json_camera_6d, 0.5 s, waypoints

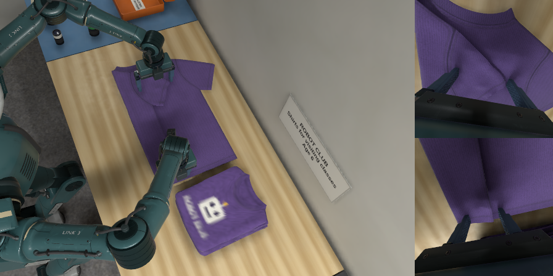R -96 119 1190, -6 45 89, 91 -35 24, 62. L -185 -196 1346, -8 45 89, 91 -34 26, 107. Base. Camera 1134, 10 -46 -88
{"right": {"position": [-0.096, 0.119, 1.190], "rotation": [-0.420, -0.823, 0.383, 0.905, -0.351, 0.239], "gripper": 0.062}, "left": {"position": [-0.185, -0.196, 1.346], "rotation": [-0.415, -0.825, 0.382, 0.906, -0.337, 0.257], "gripper": 0.107}, "base": [0.000, 0.000, 0.000]}

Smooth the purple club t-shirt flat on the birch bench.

{"right": {"position": [-0.095, 0.118, 1.191], "rotation": [-0.420, -0.823, 0.383, 0.905, -0.351, 0.240], "gripper": 0.062}, "left": {"position": [-0.182, -0.197, 1.348], "rotation": [-0.416, -0.828, 0.378, 0.906, -0.339, 0.254], "gripper": 0.104}, "base": [0.000, 0.000, 0.000]}
